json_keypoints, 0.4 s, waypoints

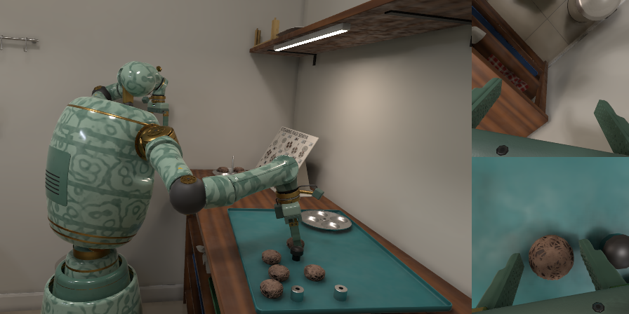R 311 -643 31, 16 -20 -97, -76 -64 1, 66. L 445 262 241, 0 0 -100, 0 100 0, 110. Base. Camera -511 -1144 450, 72 67 -19, 69 -72 6
{"right": {"points": [292.0, -618.8, 146.5, 344.2, -615.4, 30.2, 278.1, -671.1, 31.0]}, "left": {"points": [444.8, 262.4, 360.9, 444.7, 327.5, 240.9, 444.8, 197.5, 240.9]}, "base": [0.0, 0.0, 0.000]}

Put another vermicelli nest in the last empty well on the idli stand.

{"right": {"points": [292.8, -618.5, 146.9, 336.0, -622.7, 30.7, 287.5, -663.6, 31.4]}, "left": {"points": [445.1, 262.4, 360.6, 445.0, 327.4, 240.6, 445.1, 197.4, 240.6]}, "base": [0.0, 0.1, 0.000]}
